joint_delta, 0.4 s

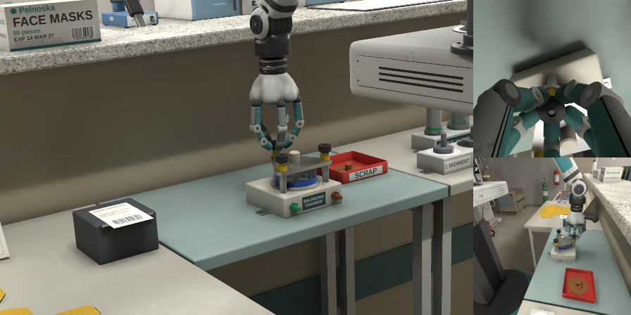R joints -1 51 96 0 34 167, 617 15 124, 0 0 -100, -97 -25 0, 22, tips 0 -19 146, 18 -6 147, 11 15 146, -12 16 146, -18 -6 147. Torso joints 799. Base. Camera -678 972 532, 81 -53 -26, -56 -82 -6

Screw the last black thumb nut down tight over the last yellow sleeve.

R499500500497501229503t500498500i502500500m501501500r499502500l499500500 B500500500
